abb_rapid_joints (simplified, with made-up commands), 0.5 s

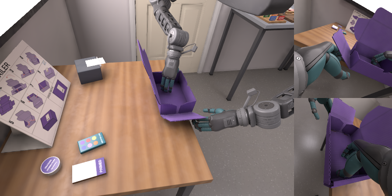R joints 54 14 -91 96 33 -59 42, 402 119 750, -7 -8 -99, 65 75 -10, 52, tips 15 14 124, 21 79 125, 4 82 125, -13 80 122. L joints -37 30 17 107 98 -39 -8, 373 329 758, 20 -81 -55, -97 -26 3, 52, tips 15 -13 125, 21 -80 125, 4 -80 125, -13 -81 121. Torso joints 327. Base. Camera 742 674 1275, -26 -67 -69, -94 34 2
T_ROB_R: MoveAbsJ [53.8,14.3,-91.5,96.3,33.5,-59.3,41.9], v10, fine, tool0;
T_ROB_R: g_MoveTo 51.6;
T_ROB_R: Set_thumb [14.7,13.7,124.3];
T_ROB_R: Set_index [21.1,79.0,125.0];
T_ROB_R: Set_middle [4.0,81.6,124.8];
T_ROB_R: Set_ring [-12.8,80.5,122.0];
T_ROB_L: MoveAbsJ [-36.8,29.7,17.1,107.3,98.1,-39.1,-7.6], v10, fine, tool0;
T_ROB_L: g_MoveTo 52.1;
T_ROB_L: Set_thumb [15.2,-13.1,124.6];
T_ROB_L: Set_index [20.8,-80.0,125.5];
T_ROB_L: Set_middle [3.7,-80.3,125.0];
T_ROB_L: Set_ring [-12.5,-81.1,121.3];
Set_torso [326.6];
Set_base [0.0,0.0,0.0];

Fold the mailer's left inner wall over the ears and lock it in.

T_ROB_R: MoveAbsJ [53.6,13.8,-92.0,95.2,34.2,-59.7,41.5], v10, fine, tool0;
T_ROB_R: g_MoveTo 56.7;
T_ROB_R: Set_thumb [14.7,13.6,124.3];
T_ROB_R: Set_index [21.1,90.0,126.0];
T_ROB_R: Set_middle [4.7,82.3,126.0];
T_ROB_R: Set_ring [-12.8,80.6,122.0];
T_ROB_L: MoveAbsJ [-33.7,41.8,18.0,108.9,98.1,-48.2,-12.8], v100, fine, tool0;
T_ROB_L: g_MoveTo 52.6;
T_ROB_L: Set_index [20.6,-80.5,125.5];
T_ROB_L: Set_middle [3.8,-80.8,125.7];
Set_base [0.1,0.0,0.0];
